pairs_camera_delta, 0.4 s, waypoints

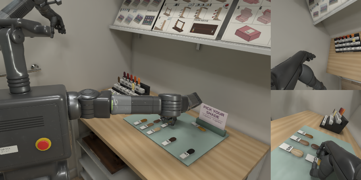R 181 201 1142, -31 93 19, -62 -35 70, 16, tips 17 25 107, 18 69 107, 6 43 74, -10 41 66, -21 39 59. L -426 -310 1056, -2 89 46, -20 45 -87, 96, tips 15 12 123, 21 -106 124, 4 -106 125, -13 -107 122, -28 -104 102. Base. Camera 650, 3 -92 -39

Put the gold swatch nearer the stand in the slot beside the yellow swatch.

R: position x=+0 y=+14 z=+6 rotation rx=+0.0 ry=+0.1 rz=-0.1 grip=+1 thumb thumb_x=+0 thumb_y=+0 thumb_z=+0 index index_x=+0 index_y=-1 index_z=+0 middle middle_x=+0 middle_y=+0 middle_z=+0 ring ring_x=+0 ring_y=+0 ring_z=+0 little little_x=+0 little_y=+0 little_z=+0 | L: position x=+0 y=+0 z=+0 | base forward=+0 left=+0 turn_left=+0.0
